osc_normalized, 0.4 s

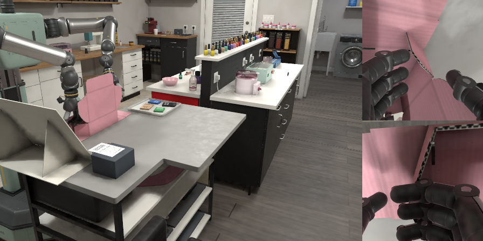R 559 -122 47, 0 0 -100, -3 100 0, 17, tips 0 -51 142, 23 -18 116, 0 -17 120, -23 -21 113. L 567 163 98, 44 -34 -83, 89 32 33, 44, tips 0 37 145, 23 -23 147, 0 -24 147, -23 -24 147. Base. Camera 1583 -1079 588, -41 84 -36, 90 44 1

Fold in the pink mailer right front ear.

[0.000, 0.000, 0.000, 0.000, 0.000, 0.000, 0.74, 0.000, 0.000, 0.000, 0.000, 0.000, 0.000, 0.000, 0.000, 0.000, 0.000, 0.000, 0.000, 0.058, -0.013, -0.030, -0.013, -0.127, -0.355, 0.56, 0.000, -0.043, -0.006, 0.000, 0.029, -0.007, 0.000, 0.021, -0.006, 0.000, 0.030, -0.006, 0.000, 0.000, 0.000]
